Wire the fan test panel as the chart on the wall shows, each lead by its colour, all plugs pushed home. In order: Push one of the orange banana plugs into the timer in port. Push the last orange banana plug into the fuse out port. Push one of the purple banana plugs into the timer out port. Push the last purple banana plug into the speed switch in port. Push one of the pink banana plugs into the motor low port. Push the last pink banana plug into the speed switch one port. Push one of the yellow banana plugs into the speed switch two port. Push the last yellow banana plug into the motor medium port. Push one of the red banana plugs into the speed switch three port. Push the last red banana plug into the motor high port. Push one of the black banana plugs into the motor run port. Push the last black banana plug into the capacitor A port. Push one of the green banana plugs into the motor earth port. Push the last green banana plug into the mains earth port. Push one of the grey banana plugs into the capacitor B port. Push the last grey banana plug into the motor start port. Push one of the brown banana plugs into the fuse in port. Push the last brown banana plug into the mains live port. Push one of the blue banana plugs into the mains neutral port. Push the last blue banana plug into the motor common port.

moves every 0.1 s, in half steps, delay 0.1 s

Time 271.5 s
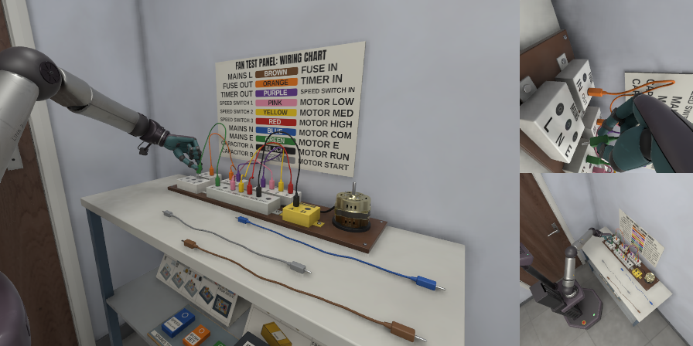C515 R446553468561568459560494580000t512537624i519558626m506545562r490543556l478542551e389486382

hold
Rt503511496i502488496
hold
hold
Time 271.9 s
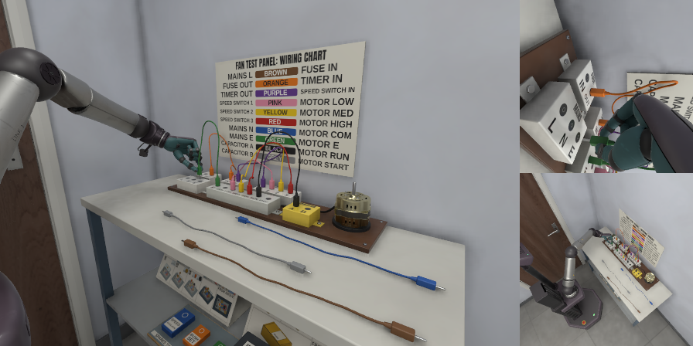C515 R446553468561568459560494580001t514535625i516558626m506545562r490543555l478542550e389486383

hold
R502498496
hold
hold
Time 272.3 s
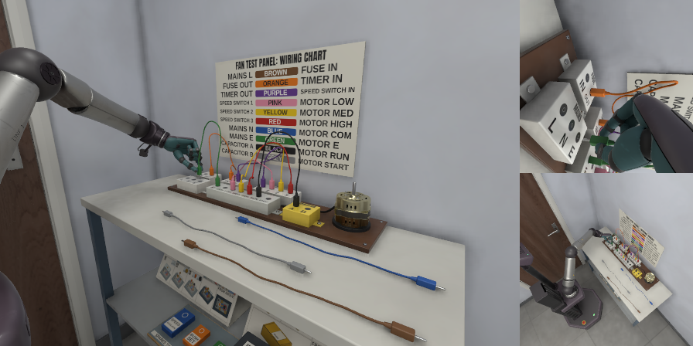C515 R446553468561568459560494580001t514536624i516558626m506545562r490543555l478542550e389486383

R500502498504500498500
R500506498506500497500
R500512498
R502514496
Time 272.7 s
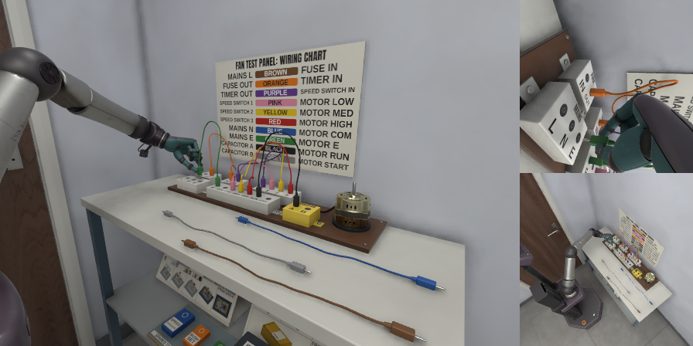C515 R446554468561568460560492580001t514536624i516558626m506545562r490543555l478542550e388486383

R502516496
R500514496
hold
Rt502513497i502487496
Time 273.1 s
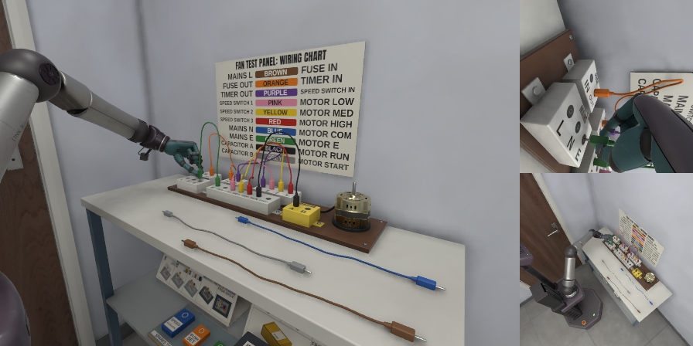C515 R447556468562568461560491579001t514536624i516558626m506545562r490543555l478542550e388487383

Rt502515496i502485495l501500501
Rt503517494i503482493
Rt504519493i504480492
Rt504521492i504477491
